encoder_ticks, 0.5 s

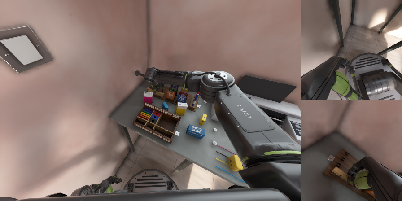R joints 88 6 -107 59 59 -73 94, 642 -56 848, 0 1 -100, 86 -50 -1, 0, tips 15 42 124, 24 54 125, 6 54 125, -10 41 57, -22 41 52. L joints -44 12 5 107 42 -55 7, 110 187 555, -40 -54 -74, -85 -8 52, 96, tips 15 12 123, 21 -106 124, 4 -106 125, -13 -107 122, -28 -104 102. Torso joints 376. Base. Head -2 48. Camera 100 -2 1343, 67 -2 -74, -3 -100 0
3053,2115,836,2724,2721,1213,3116,0,15,42,124,24,54,125,6,54,125,-10,41,57,-22,41,52,1550,2188,2100,3260,2522,1420,2128,96,15,12,123,21,-106,124,4,-106,125,-13,-107,122,-28,-104,102,376,0,0,2048,2026,2591

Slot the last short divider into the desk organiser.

3151,2179,870,2848,2769,1160,3067,0,23,88,93,18,30,112,4,29,109,-10,43,56,-21,41,51,1549,2188,2100,3263,2522,1419,2130,96,15,12,123,21,-106,124,4,-106,125,-13,-107,122,-28,-104,102,375,0,0,2048,2026,2591
